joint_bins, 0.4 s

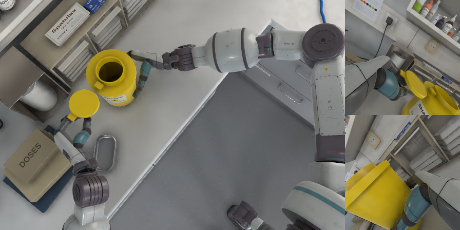R joints -55 123 64 95 57 15 113, 852 -166 59, 10 97 -23, 99 -11 -1, 119, tips 22 -18 149, 30 129 154, 6 129 155. L joints 85 40 -48 115 28 -55 111, 832 23 169, 39 -82 -42, -91 -41 -6, 3, tips 22 -44 153, 29 -68 155, 6 -67 155. Torso joints 366. Camera 458 -1 1153, 15 -16 -98, -77 -64 -1

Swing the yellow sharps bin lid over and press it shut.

127 128 128 128 128 128 128 240 128 128 128 128 128 128 128 128 128 165 123 119 121 151 117 88 0 128 124 128 128 130 128 128 129 128 129
